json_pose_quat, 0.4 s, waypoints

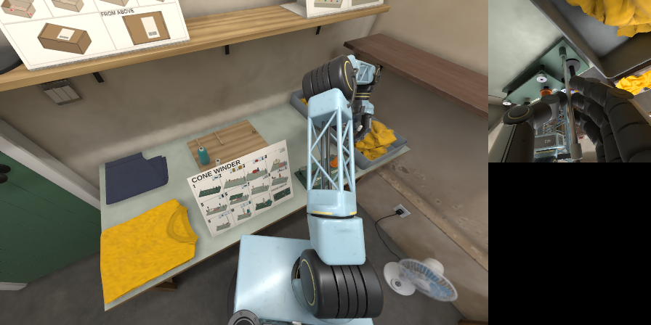R 692 -273 944, -57 -2 -82, -19 -97 16, 4, tips 0 -15 176, 30 8 177, 0 12 179, -30 8 177. Base. Camera 13 210 1596, 59 5 -81, 9 -100 0
{"arm": {"position": [0.692, -0.273, 0.944], "rotation": [0.046, 0.947, -0.114, -0.295], "gripper": 0.004, "thumb": [0.000, -0.015, 0.176], "index": [0.030, 0.008, 0.177], "middle": [0.000, 0.012, 0.179], "ring": [-0.030, 0.008, 0.177]}, "base": [0.000, 0.000, 0.000]}

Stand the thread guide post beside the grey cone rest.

{"arm": {"position": [0.691, -0.273, 0.944], "rotation": [0.046, 0.948, -0.115, -0.295], "gripper": 0.012, "thumb": [0.000, -0.020, 0.176], "index": [0.030, 0.013, 0.177], "middle": [0.000, 0.017, 0.179], "ring": [-0.030, 0.013, 0.177]}}
